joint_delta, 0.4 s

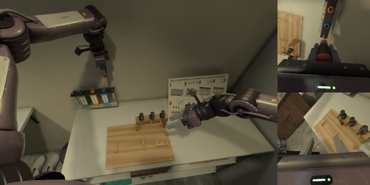R joints 103 45 -126 105 -23 33 -91, 449 -38 307, -16 73 -67, 91 -15 -39, 56. L joints 114 35 -130 60 -74 26 54, 627 366 373, 7 3 -100, 85 52 8, 29. Torso joints 919. Base. Head 16 47. Camera 137 21 810, 65 19 -73, 28 -96 0

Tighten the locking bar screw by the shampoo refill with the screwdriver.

R500499500497500503500500 L560645517613455434753471 B500500500
